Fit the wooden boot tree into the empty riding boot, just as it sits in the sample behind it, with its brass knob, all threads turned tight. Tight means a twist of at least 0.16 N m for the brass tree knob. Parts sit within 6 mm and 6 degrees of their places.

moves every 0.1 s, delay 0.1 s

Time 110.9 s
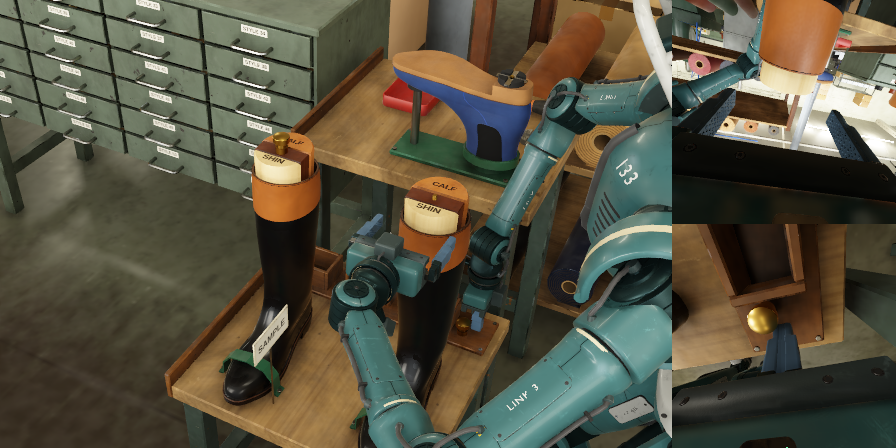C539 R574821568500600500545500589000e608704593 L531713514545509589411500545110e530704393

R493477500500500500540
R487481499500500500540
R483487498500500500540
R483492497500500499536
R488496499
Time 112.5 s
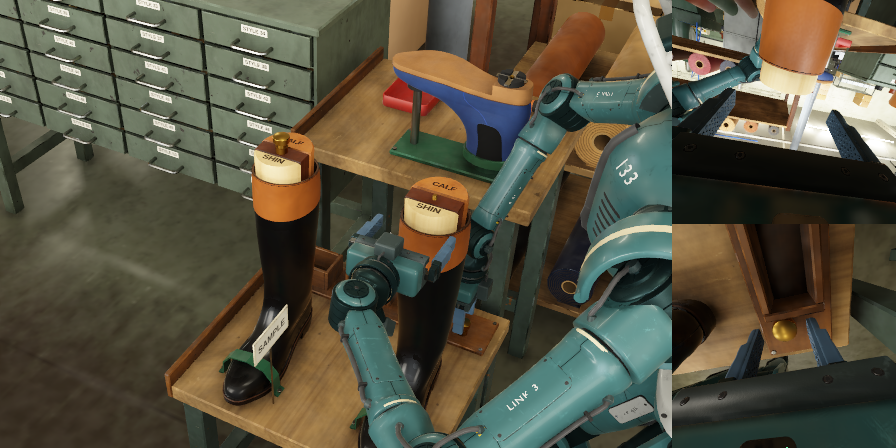C539 R566817567501600500545500589052e605703592 L531713514545510589411500545110e530704393

R500508500
hold
hold
R501500500500500500460
R500500500500500500460
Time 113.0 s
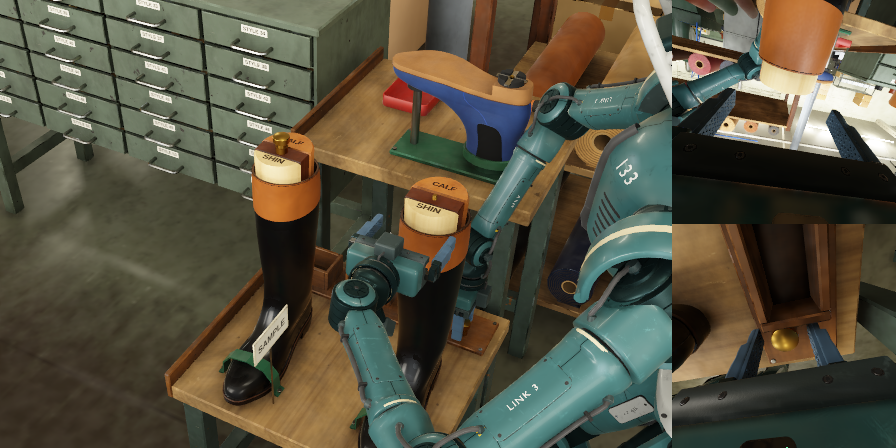C539 R566821567500600500545500589052e604705590 L531713514545510589411500545110e530704393

R500500500500500500460
R500500500500500500462
hold
hold
hold
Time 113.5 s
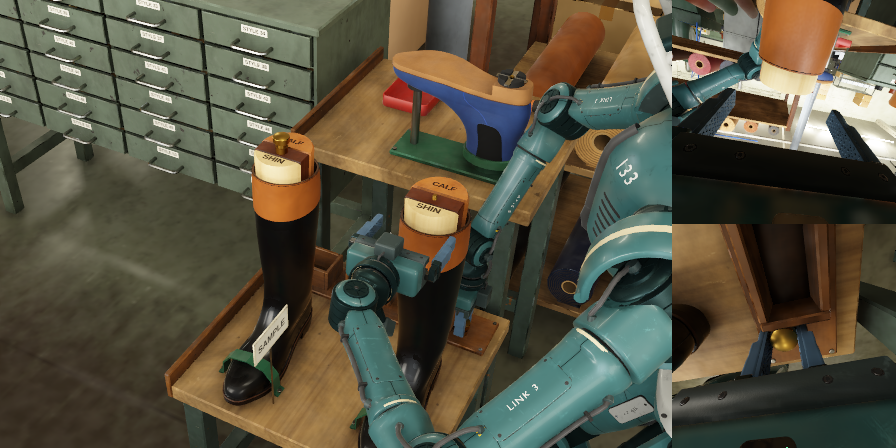C539 R566821567500600500545500589029e604705590 L531713514545509589411500545110e530704393

hold
R500489500
R500477499
R498465499
R498458498
R499454499
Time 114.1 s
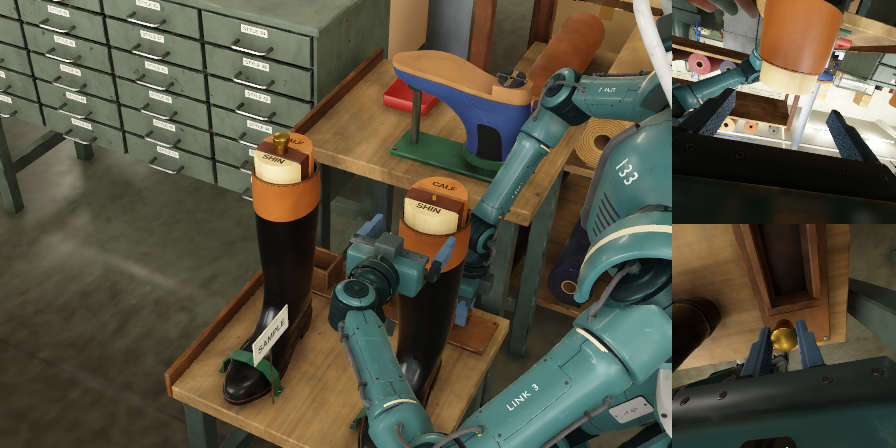C539 R566810567499600500545500589029e606700594 L531713514545509589411500545110e530704393

R501453499
R501450500
R502447500e515469514
R503445501e515468512
R504445501 L501500501
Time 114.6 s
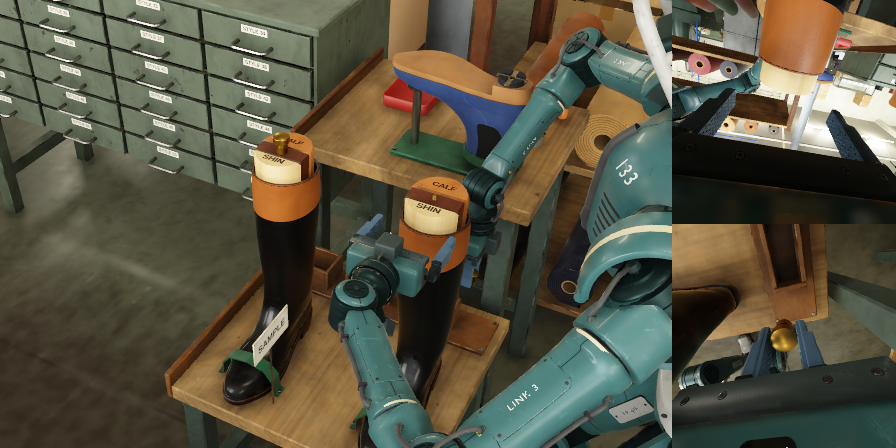C539 R567783566499600500545501589029e614685603 L531713514545509589411500545110e530704393

R504445501 L504503509
R504445501 L507506519
R502445501 L509508527501500500500
R502446501500498499500 L511508529
R500445500500495499500 L511507527
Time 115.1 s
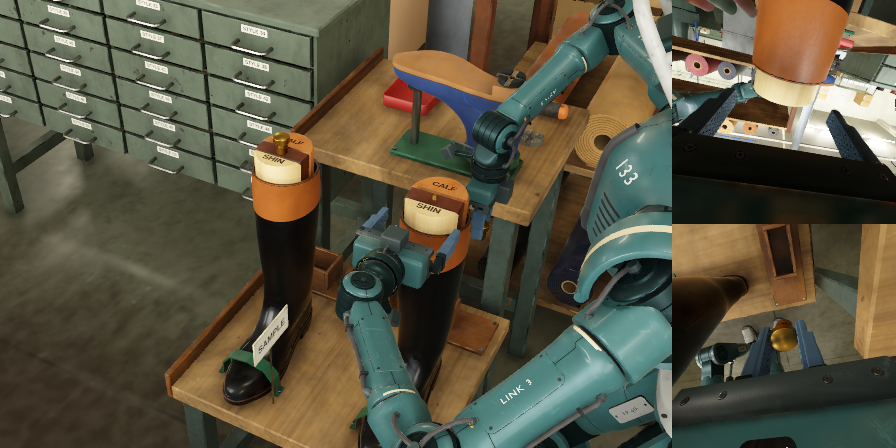C539 R569754567499600500544500590029e625672607 L534715522545509589411500545110e528707399

R499444500500493500500 L510504523
R497444501500491500500e509480500 L509503520
R496444501500489500500e505479499 L509501519
R495444500500487499500 L509501518
R494445500500486499500 L508501516
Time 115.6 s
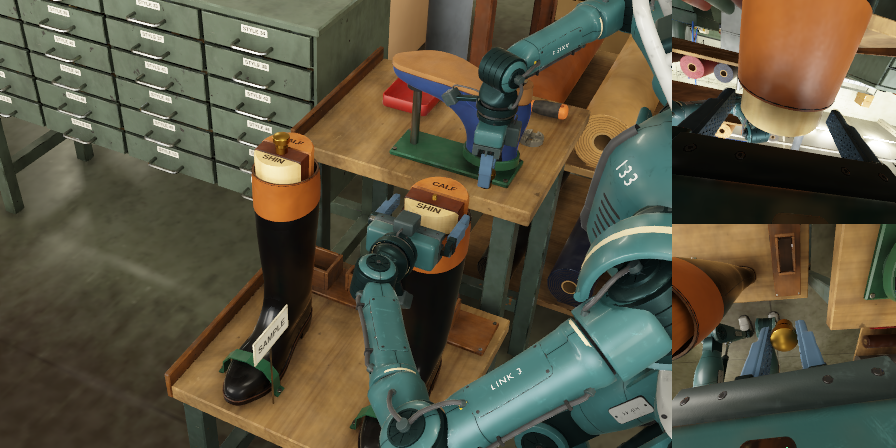C539 R568725568499600500530500596029e631662608 L540717534545508589411499545110e527710410

R491447497499485500500 L505501510
R489450493499483500500 L501499503500500500460
R485460486500482500500 L500500500500500500460
R480471479501481500500e470481492 L500500499500500500460
R476484471500481500500e462482488 L500500500500500500460
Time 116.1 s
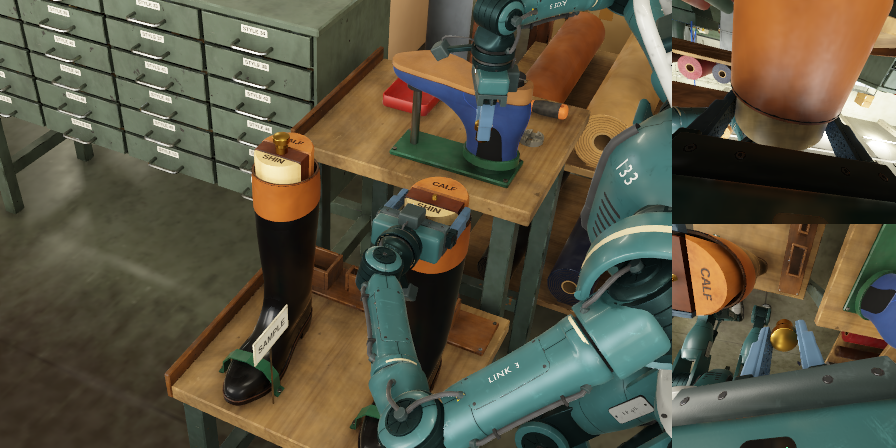C539 R562700564500600500500500600029e626653606 L542717537545509589411500545094e526710414

R474494465500481500500e459486486 L500500500500500500490
R473502461500481500500e456492484 L500500500500500500490
R472506459500481500500e455495481 L500500500500500500490
R472507460499482501500e458497479
R475506464499484501500
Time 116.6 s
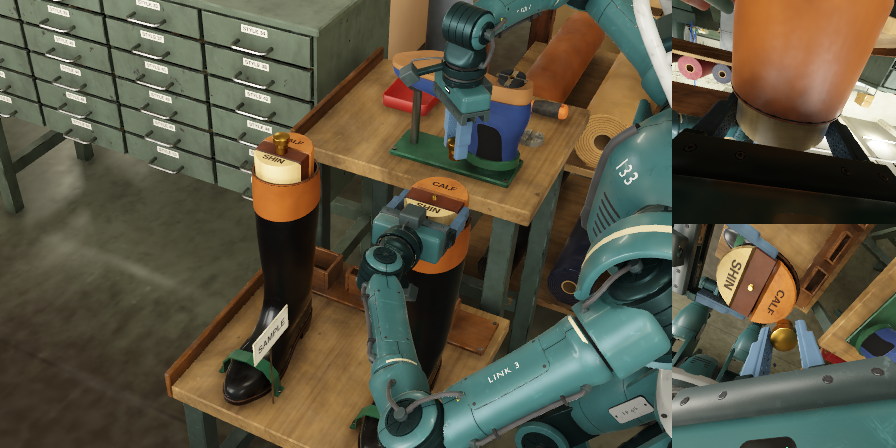C539 R548699545501600501465500594029e604646598 L542717537545509589411500545093e526710414

R481505472500487501500
R486504481500491500500
R493502490
R498500497
R500499500500500501500
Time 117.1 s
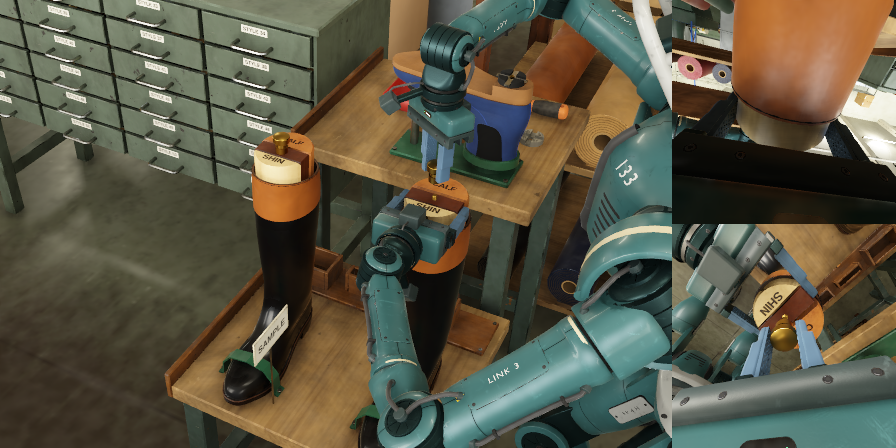C539 R541701534500600500450500587029e590646590 L542717537545509589411500545093e526711414

hold
R500501500
R501508501
R502515502
R502515502
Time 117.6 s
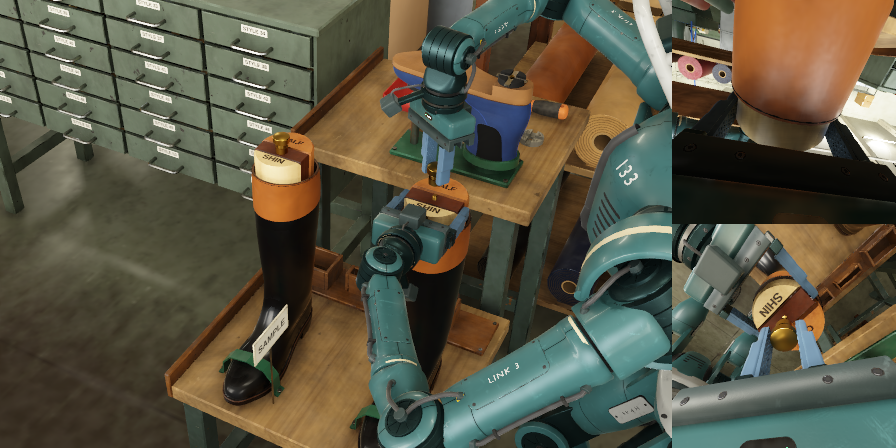C539 R541703534500600500450500587029e590647590 L542717537545509589411500545093e526711414

R501511501
R501508500
R500506500
R500504500
R500503500
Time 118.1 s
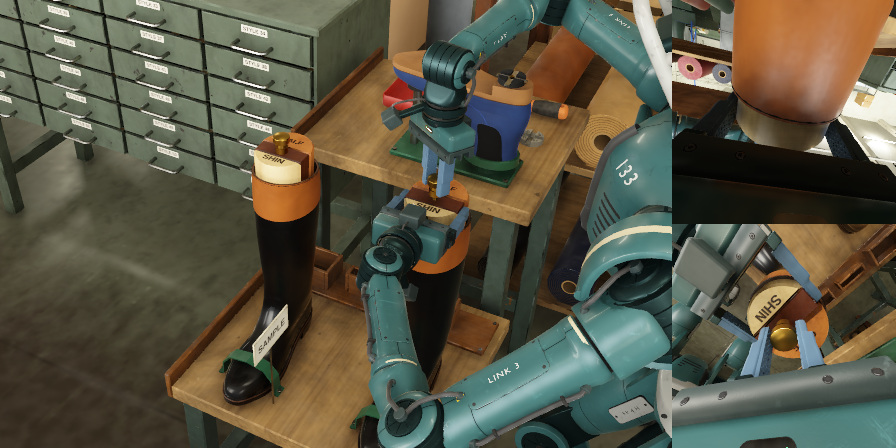C539 R541708534500600500450500587029e590650591 L542717537545509589411500545093e526711414

R500503500
R500503500
R500502500
R500502500
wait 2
R500503500500522500500e500496499
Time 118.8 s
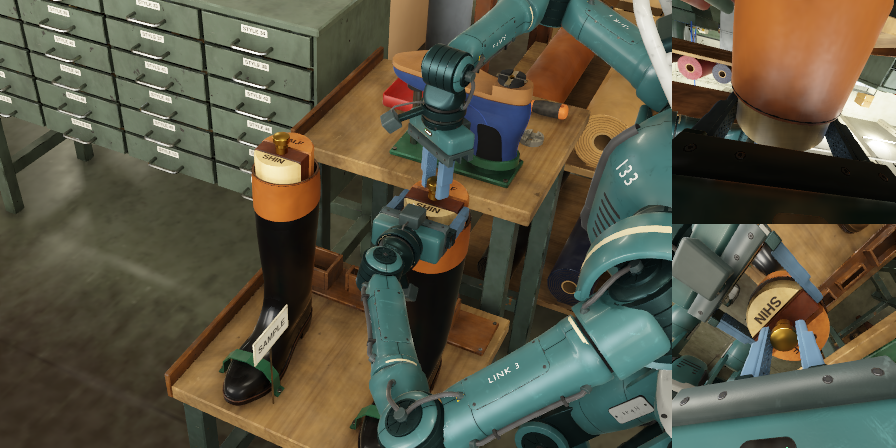C539 R541710534500600500450500587029e590651591 L542717537545509589411500545093e526711414

R500503500500544500500
R501503501500555499500
R501503501499556499500e501493498 L500500500
R501503501499557499500
R501502500499555500500
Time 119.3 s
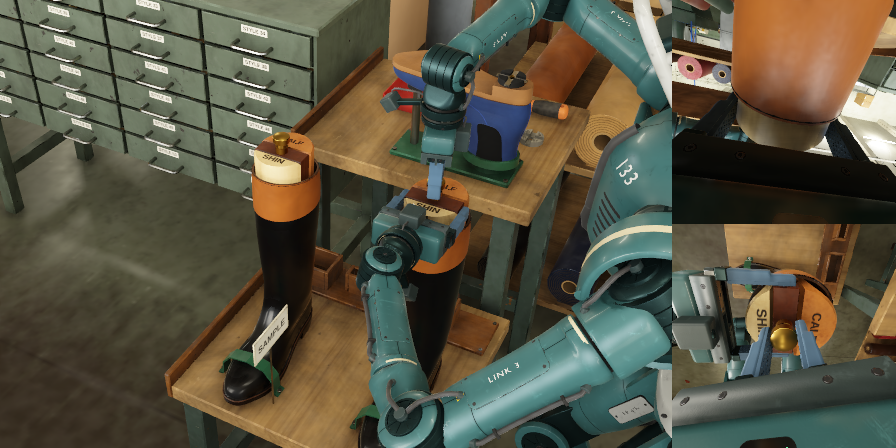C539 R541710535500600500528500596029e591648591 L542717537545509589411500545093e526710414

R501502500499556500500
R500502500499556500500e501493498
R500502500499556499500
R500502499499556500500
R501502500500556500500e501491497
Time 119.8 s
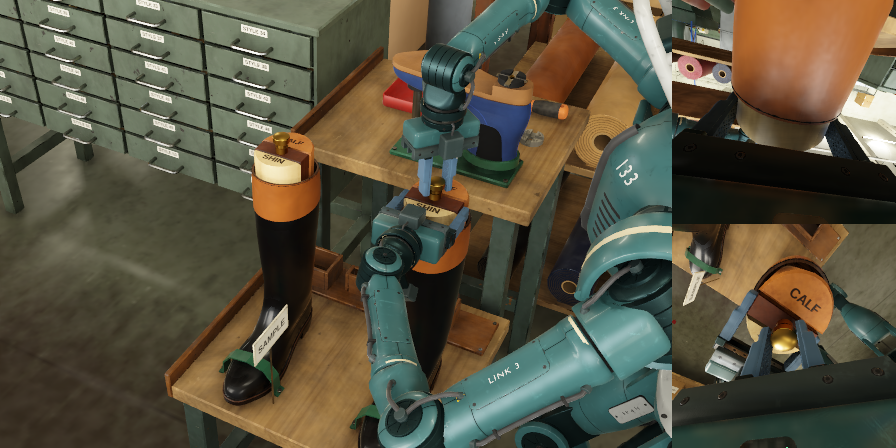C539 R542710535500600500596500529029e591644590 L542717537545508589411500545093e526711413

R501502500500556500500
R501502500499557500500
R501502500499556500500e501492497
R501502499499556499500
R501502499499556499500e500489494
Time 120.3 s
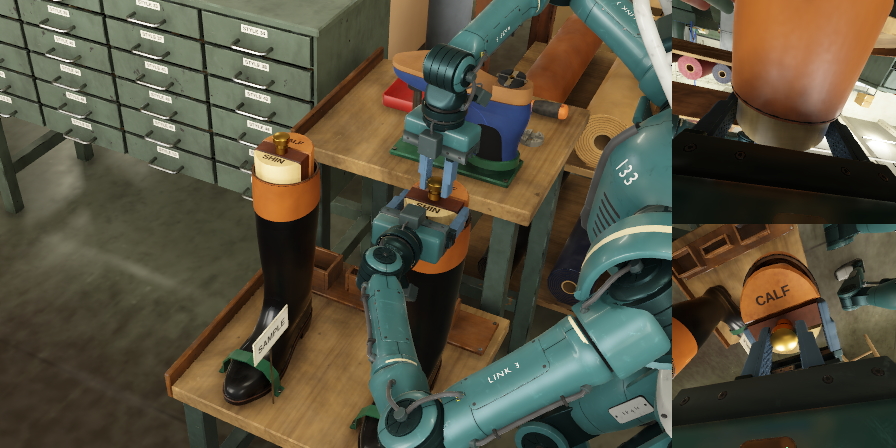C539 R542710535499600500575501434029e592640589 L542717537545509589411500545093e526710414

R501502499499556499500
R501501499499556499500
R500501499499556499500
R500501499499556500500e501488493
R500501499499555500500
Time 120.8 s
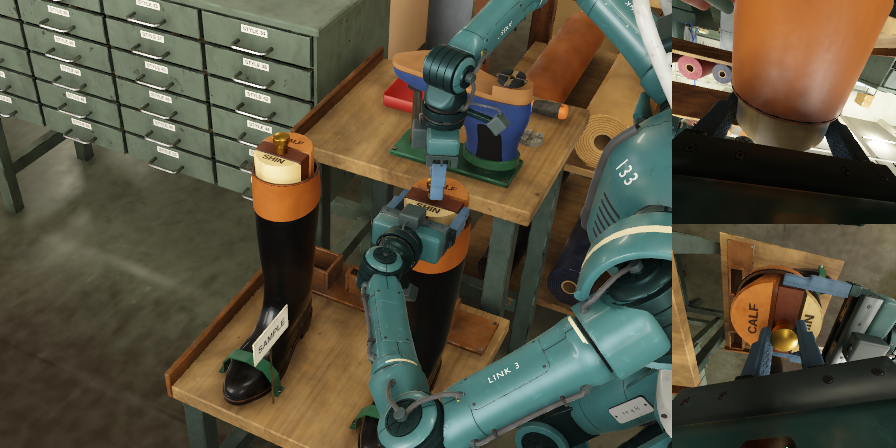C539 R542710535500600501484501401029e592634586 L542717537545509589411500545093e526710413

R500501498499556500500
R500500499498556500500e501487492
R499500499498555500500
R499500499499555500500
R499500499499554500500
